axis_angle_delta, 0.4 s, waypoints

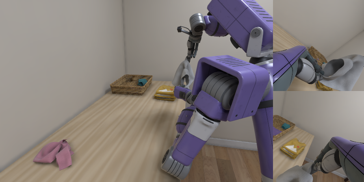R 555 -56 1199, 21 -3 -98, 72 -67 18, 0, tips 15 42 125, 19 55 127, 4 49 126, -12 47 122. L 486 23 1035, 70 -72 -6, -72 -70 0, 0, tips 12 -41 124, 22 -48 125, 4 -49 126, -13 -47 122. Base. Camera -318 634 1333, 88 -36 -30, -38 -92 -3

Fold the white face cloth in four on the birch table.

right position: -0.6 -0.4 -0.8; rotation: 0.20 -0.14 0.97 4.7; gripper: 0.0; thumb: 0.3 2.4 -1.0; index: 0.0 -1.7 -0.7; middle: 0.1 -0.6 -0.4; ring: 0.0 0.1 0.0
left position: 1.6 3.9 1.3; rotation: 0.41 0.34 -0.85 7.6; thumb: 0.5 -2.3 -1.0; index: -0.3 1.4 -0.6; middle: 0.0 0.7 -0.4
